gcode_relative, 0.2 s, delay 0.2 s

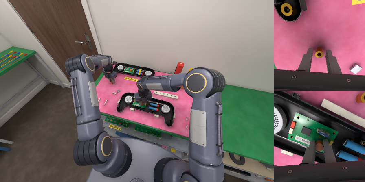R 432 96 48, 0 0 -100, 50 -87 0, 16. L 578 410 39, 0 0 -100, -26 -97 0, 29. Base. Camera 43 22 716, 58 17 -79, 29 -96 0

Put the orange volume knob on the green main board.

T1 G91 G1 X0.0 Y0.0 Z1.0 A0.0 B0.0 C0.0 S31.4
T2 G91 G1 X0.0 Y0.0 Z0.0 A0.0 B0.0 C0.0 S13.7
